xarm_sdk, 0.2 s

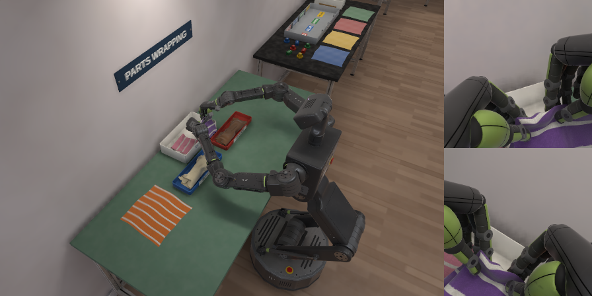R 701 -67 146, 20 22 -95, 97 11 23, 0, tips 13 35 124, 20 49 125, 4 50 126, -13 48 122, -28 49 109. L 698 -12 133, 12 -60 -79, -98 7 -20, 0, tips 15 -40 126, 22 -55 127, 4 -53 128, -13 -47 122, -28 -49 109. Base. Camera -168 1079 1407, 37 -58 -73, -85 -53 -1
right.set_servo_cartesian([700.6, -67.2, 146.0, 166.3, -10.8, 99.2])
right.set_gripper_position(0)
right.move_thumb(13.5, 34.7, 124.5)
right.move_index(20.4, 49.2, 125.1)
right.move_middle(4.5, 50.1, 126.5)
right.move_ring(-12.5, 47.6, 122.0)
right.move_little(-28.0, 49.1, 109.3)
left.set_servo_cartesian([698.1, -12.1, 133.0, -165.6, -35.0, -102.6])
left.set_gripper_position(0)
left.move_thumb(15.1, -39.5, 126.3)
left.move_index(22.4, -54.7, 126.8)
left.move_middle(3.7, -53.5, 128.1)
left.move_ring(-12.6, -46.7, 121.9)
left.move_little(-28.1, -49.3, 109.2)
base.move(0.0, 0.0, 0.0)

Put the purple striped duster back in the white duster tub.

right.set_servo_cartesian([712.3, -67.5, 130.8, 165.4, -10.7, 99.4])
right.move_thumb(16.6, 54.6, 117.5)
right.move_index(19.8, 38.7, 120.4)
right.move_middle(4.7, 43.0, 123.0)
right.move_ring(-12.5, 47.4, 121.9)
right.move_little(-27.8, 49.6, 109.2)
left.set_servo_cartesian([709.8, -12.3, 117.7, -164.4, -34.8, -103.3])
left.set_gripper_position(5)
left.move_thumb(16.5, -65.5, 117.2)
left.move_index(19.7, -42.2, 122.1)
left.move_middle(4.6, -43.0, 123.0)
left.move_ring(-12.6, -47.4, 121.8)
left.move_little(-27.9, -49.8, 109.1)
